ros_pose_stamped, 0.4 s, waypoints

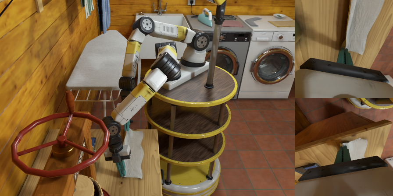R 70 485 29, -23 26 -94, -75 -66 1, 2. L -160 719 26, -18 -6 -98, -74 -65 17, 2. Camera -846 1279 986, 59 -61 -53, -72 -70 1
right_pose: {position: {x: 0.0695, y: 0.4854, z: 0.0291}, orientation: {x: -0.897, y: 0.405, z: 0.162, w: 0.070}}
right_gripper: {position: 0.0021}
left_pose: {position: {x: -0.1596, y: 0.7187, z: 0.0259}, orientation: {x: 0.906, y: -0.413, z: -0.067, w: 0.065}}
left_gripper: {position: 0.0022}

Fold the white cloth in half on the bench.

right_pose: {position: {x: 0.0722, y: 0.4855, z: 0.0348}, orientation: {x: -0.898, y: 0.405, z: 0.158, w: 0.070}}
right_gripper: {position: 0.0407}
left_pose: {position: {x: -0.1598, y: 0.7207, z: 0.0325}, orientation: {x: 0.906, y: -0.412, z: -0.069, w: 0.064}}
left_gripper: {position: 0.0386}
